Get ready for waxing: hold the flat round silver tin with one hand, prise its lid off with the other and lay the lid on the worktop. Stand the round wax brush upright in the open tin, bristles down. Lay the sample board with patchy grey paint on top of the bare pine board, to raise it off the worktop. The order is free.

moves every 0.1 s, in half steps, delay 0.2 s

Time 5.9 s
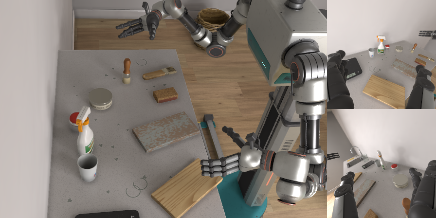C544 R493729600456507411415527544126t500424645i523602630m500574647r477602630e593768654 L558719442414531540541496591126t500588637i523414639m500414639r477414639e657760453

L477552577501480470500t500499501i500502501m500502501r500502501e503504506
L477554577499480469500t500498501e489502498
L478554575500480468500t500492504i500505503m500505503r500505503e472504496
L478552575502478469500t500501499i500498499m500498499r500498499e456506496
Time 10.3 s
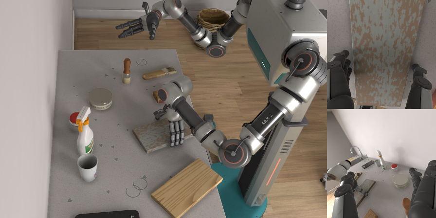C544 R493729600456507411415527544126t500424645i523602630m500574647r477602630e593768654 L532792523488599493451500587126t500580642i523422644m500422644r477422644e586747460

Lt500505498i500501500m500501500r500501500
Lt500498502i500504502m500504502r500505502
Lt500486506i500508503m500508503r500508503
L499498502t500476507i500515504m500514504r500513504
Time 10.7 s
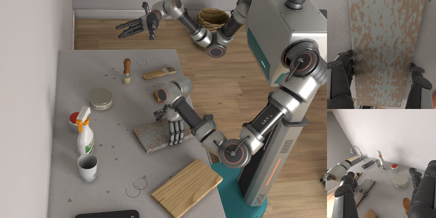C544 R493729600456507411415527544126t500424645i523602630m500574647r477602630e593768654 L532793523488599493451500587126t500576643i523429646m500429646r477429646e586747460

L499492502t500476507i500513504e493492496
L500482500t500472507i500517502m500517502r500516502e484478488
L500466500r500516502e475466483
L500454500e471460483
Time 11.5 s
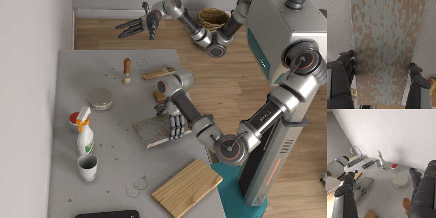C544 R493729600456507411415527544126t500424645i523602630m500574647r477602630e593768654 L532783524488599493451500587125t500575644i523433646m500433646r477432646e579737456

Le498496499
hold
hold
L506498482500498500500e503486479
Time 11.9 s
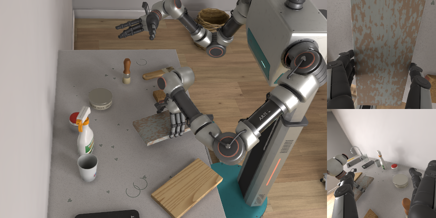C544 R493729600456507411415527544126t500424645i523602630m500574647r477602630e593768654 L532781524488599493451500587125t500575644i523433646m500433646r477433646e578736455

L511496460500496500500e512474456
L519496435500492500500e528474440
L525496417500490500500e547480430
L526494407500490500500
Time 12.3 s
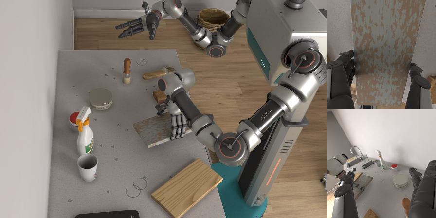C544 R493729600456507411415527544126t500424645i523602630m500574647r477602630e593768654 L533781519488599493449500586125t500575644i523433646m500433646r477433646e580733451

L528496403501490498500
L528496403500488500500
L528494403500488500500
L528496403500490500500
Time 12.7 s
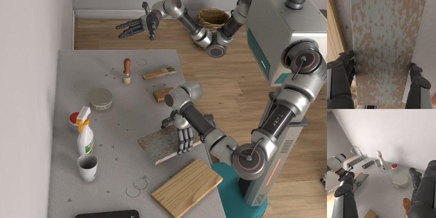C544 R493729600456507411415527544126t500424645i523602630m500574647r477602630e593768654 L540780497489599492442500581125t500575644i523433646m500433646r477433646e596727431

L528496403498490499500
L528496403498488499500
L528496403500488500500e574464460
L528500408500490500500
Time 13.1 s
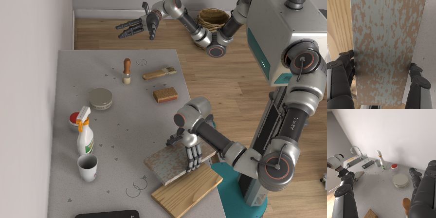C544 R493729600456507411415527544126t500424645i523602630m500574647r477602630e593768654 L546780475489599491435500576125t500575644i523433646m500433646r477433646e611718419

L524504415498490499500
L517520443
L508536474
L502534492500498500500
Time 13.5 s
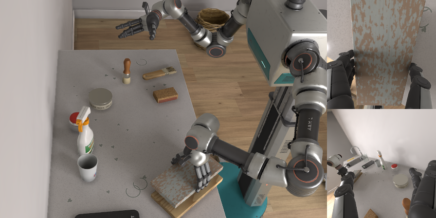C544 R493729600456507411415527544126t500424645i523602630m500574647r477602630e593768654 L551781455490599490429500571125t500575644i523433646m500433646r477433646e624711413

L500524500t500478506i500511502m500511502r500510502
Lt500493503i500504501m500504501r500503501
Lt500501500i500499500m500499500r500499500
L500502500t500501500
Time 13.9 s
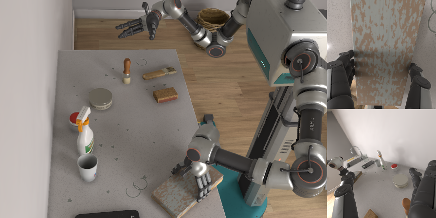C544 R493729600456507411415527544126t500424645i523602630m500574647r477602630e593768654 L552787454490599490429500570125t500575644i523432646m500432646r477432646e625712413

Lt500501500i500498500m500498500r500498500
Lt500501499i500498500m500498500r500498500
Lt500504497i500493499m500493499r500493499
Lt500510493i500489496m500489496r500489496
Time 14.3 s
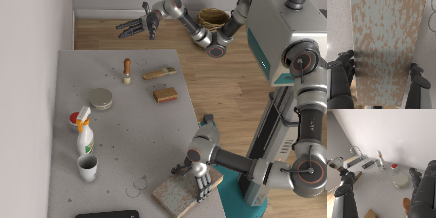C544 R493729600456507411415527544126t500424645i523602630m500574647r477602630e593768654 L552787454490599490429500570126t500578644i523430646m500430646r477430646e625713414

Lt500508495
Lt500504498
Lt500499501
hold
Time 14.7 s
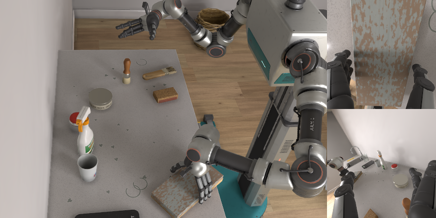C544 R493729600456507411415527544126t500424645i523602630m500574647r477602630e593768654 L552788454490599490429500570126t500585639i523420643m500420643r477420643e625713414

hold
Rt500505500m500495500 L499480502
L496460507501504503500t500496503i500501501m500501501r500501501
L481456526498512511500t500494503i500503502m500503502r500504502
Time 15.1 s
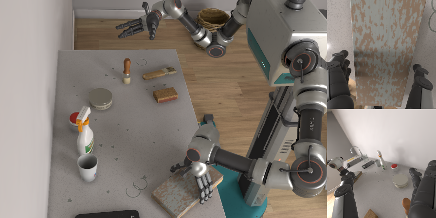C544 R493729600456507411415527544126t500425645i523602630m500574647r477602630e593768654 L552787454491599490429500570126t500584640i523419642m500419642r477419642e625712413

Rt500502501m500497501 L465462545497518517500t500494503
Rt500509502i500498501m500486503r500498501 L454474556500522521500t500494503i500504503m500504503r500504503
Rt500501500i500500499m500498500r500500499 L448486562499526522500t500497502i500504503m500504503r500503502
Rt500507502i500499501m500490502r500499501 L448492562498526524500i500505502m500504502r500503502
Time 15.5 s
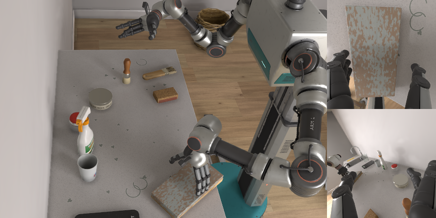C544 R493729600456507411415527544121t500429646i523602630m500568647r477602630e593768654 L546778461480598490436495577126t500579643i523421644m500421644r477422644e621713414

Rt500497499i500502498m500507498r500502498 L450492563499526525500t500500501i500502501m500502501r500501501
L451492562499526525500t500497501i500504501m500504501r500504501
Rt500497498 L451490562497526526500t500499501i500501501m500501501r500502501
Ri500503497r500503497 L450492563497526526500t500496501i500503501m500502501r500503501
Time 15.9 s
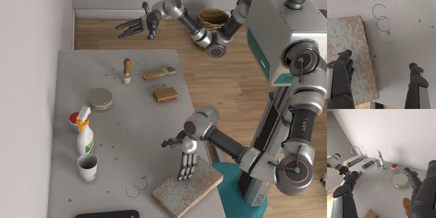C544 R493729600456507411415527544109t500434647i523602629m500561649r477602629e593768654 L536776473464593494452487587126t500577644i523425646m500425646r477424646e616717417

Ri500504496r500504496 L450494563499526525500t500500499i500499500m500499500r500499500
Ri500504496r500504496 L449496561499526525500t500499500i500499500m500500499
R498502499i500504496r500504496 L449498561498526524500t500501500m500500499
R492510493505500499500i500504496r500504496 L451500562498526524500t500501500m500500499
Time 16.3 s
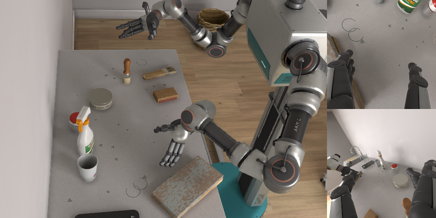C544 R493729600456507411415527544118t500431645i523599632m500568647r477599632e593768654 L523774489445583503477481595126t500574645i523427647m500426647r477426646e608724424

R485520487514500496500i500504496r500504496 L449500561499526525500m500499500r500501500
R476534477523498492500 L449502561499526525500
R469546470530498492500 L449504561499526525500m500500501
R464552466533498491500 L447506560498526524500
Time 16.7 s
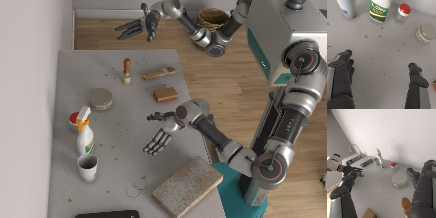C544 R491731598456512411415526545119t500431645i523599632m500568647r477599632e591767654 L512774501433574513497480598126t500576645i523425647m500426646r477425646e603728428

R463552465536500490500i500504496r500504496 L447508560498526524500e470512529
R464552466536500490500 L449508561499526525500e468510528
R464552466536500490500 L448508558499526525500
R463552465536498490500 L448510558499526525500
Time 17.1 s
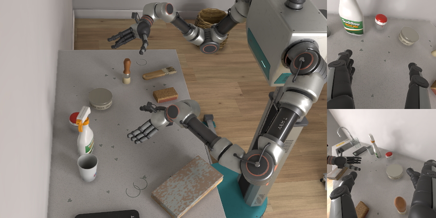C544 R484743591459536416416520550119t500431645i523599633m500568647r477599633e581763655 L500774515425561526520484597126t500575645i523425647m500426647r477426646e596732435

R463552465534498489500i500504496r500504496 L447510560499526525500
R464552463533500491500 L447514560499526522500
R464552463535500492500 L445514559499526522500e455500546
R463552465536498490500 L447514560498526524500e452496551
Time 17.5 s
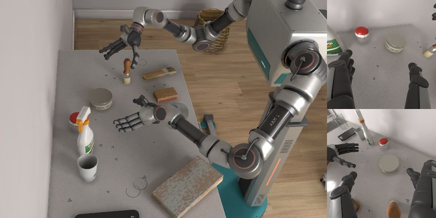C544 R476755584464559428416513553119t500431645i523598633m500568647r477598633e569758650 L489776529422546541542491590126t500575645i523425647m500426647r477426646e588734442

R464550463533498491500i500504496r500504496 L448514558498526524500e442480552
R468544468529500494500 L453510549500522521500
R476536474524500495500 L460506537500516516500
R484524484516500496500r500506494 L474504524498512511500
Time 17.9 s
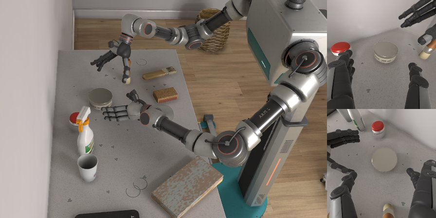C544 R467769575470580447416504554119t500431645i523598633m500568647r477598633e556750639 L476779545425532558562503579126t500575645i523425647m500426647r477426646e573730456

R492514491511500497500i500504496 L485502514499506506500
R497508494507500500500 L491502508500504504500
R499504495r500504496 L494502506
hold
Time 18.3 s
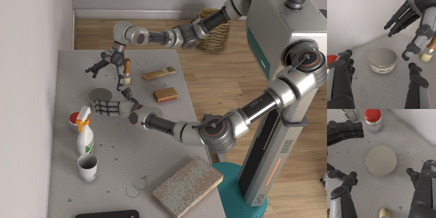C544 R463774572473586457416500554119t500431645i523598633m500568647r477599632e552747634 L471779550427527563567508574126t500575645i523425647m500426647r477426646e566725462

Ri500504496
R500500500
hold
Rr500504496
hold
Ri500504497
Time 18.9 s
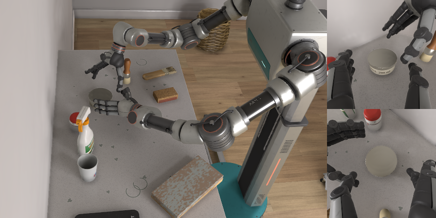C544 R463774571473586458416500554119t500431645i523597634m500568647r477598633e552747634 L470780551428526564568508573126t500575645i523425647m500426647r477426646e566725463

L501502498
Rr500504496
Ri500504496 L500500500
hold
Ri500504497
Rr500506494 Li500499499r500498500
Li500491496r500491496
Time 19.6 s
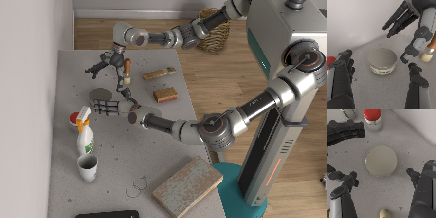C544 R463774571473586458416500554119t500431645i523599632m500568647r477598633e552747634 L470780550428526564568508573126t500575645i523425647m500426647r477426646e566725462

Ri500501499 Li500484492r500482491
Rr500504496 Li500481489
Li500484490r500479486
Li500487491
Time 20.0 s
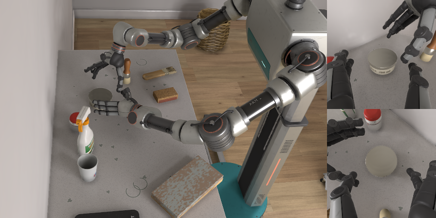C544 R463774571473586458416500554119t500431645i523603629m500568647r477599632e552747634 L470780550428526564568508573126t500575645i523412640m500426647r477412640e566725462

Li500490492
hold
Rr500504496
R498504496 L496504502i500497497r500499499
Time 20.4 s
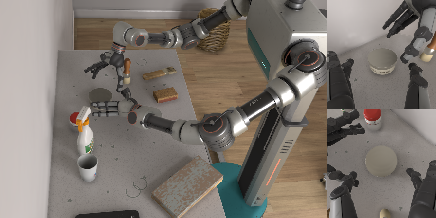C544 R463774571473586458416500554119t500431645i523602629m500568647r477598633e552747634 L470780551428526564568508573126t500576645i523400632m500426647r477399630e566725462

R493512492 L491510508i500496497
R491522488 L484520516
R487528483r500504496 L475528523
R486530480 L472530525i500499499
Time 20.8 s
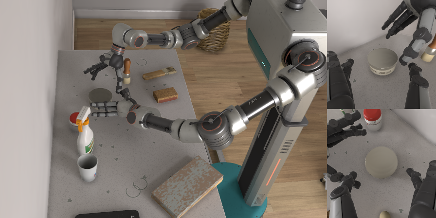C544 R462777570473587458416500554119t500431645i523602629m500568647r477598633e552747632 L468782552428526564568508573126t500576645i523398630m500426647r477398629e564725466

R488530481 L473530526
R489526482 L477526524
R491520483r500504496 L480520519
R494516487 L482516515t500495500m500506500
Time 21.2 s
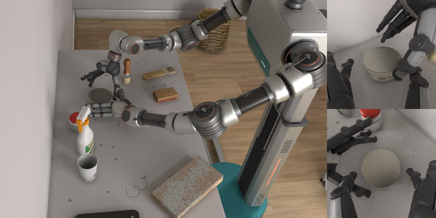C544 R459783566473587458416500554119t500431645i523602629m500568647r477598633e551746629 L463788557428526564568508573126t500576645i523397629m500426647r477398629e561726476

R494512490 L486512513t500489500m500511500
R497510494 L491508508t500488500m500511500e492496530
Rr500504496 L495504504t500490499m500510499
Lt500492499m500510499
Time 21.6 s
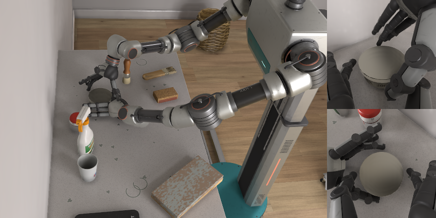C544 R458786563473587458416500554119t500431645i523602629m500568647r477598633e550745626 L459791560428526564568508573117t500569646i523397629m500434647r477398629e558726486

Lt500494500m500510500
Lt500494500m500505500
Lt500501501
Rr500504496 Lt500496502i500504503m500515501r500503503
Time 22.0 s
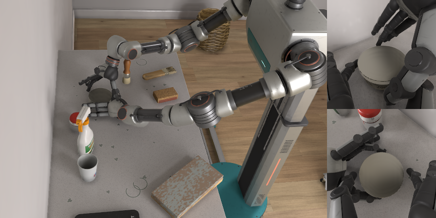C544 R458786563473586458416500554119t500431645i523602629m500568647r477597634e550745625 L459791561428526564568508573099t500560645i523397629m500444647r477398629e558725488

Rt500504500m500497500r500505495 Lt500486502i500506505m500530499r500506505
Rt500510500m500491500 Lt500474501i500506505m500541495
Rt500512500m500489500 Li500506505r500506505
Rt500510500m500489500 Lt500469499i500506505m500541492r500506505
